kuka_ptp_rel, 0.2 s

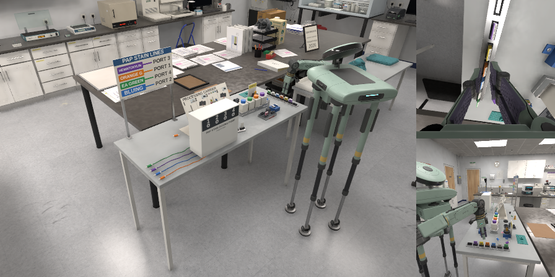R joints 47 111 -60 129 117 -93 50, 535 153 986, 14 7 -99, -64 77 -3, 16. Torso joints 600. Base. Camera -1585 1237 2023, 82 -16 -55, -20 -98 -1

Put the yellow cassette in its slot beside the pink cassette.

PTP_REL {A1 -0.61, A2 0.99, A3 -2.08, A4 -1.49, A5 3.70, A6 -0.93, A7 5.09}
GRIP(15.5)
